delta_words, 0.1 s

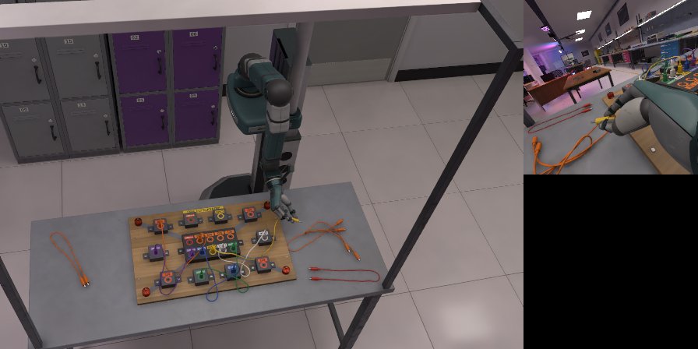R 294 1768 1249, 72 49 -50, -53 -9 -84, 1, tips 16 35 125, 16 58 126, 6 45 64. Base. Camera 1846, 8 77 63, 100 -10 0

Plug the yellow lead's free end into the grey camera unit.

R left 23 up 35 near 5 tipnear 1 tipleft 6 close 1t500511497i501491497m500500501 B500500500
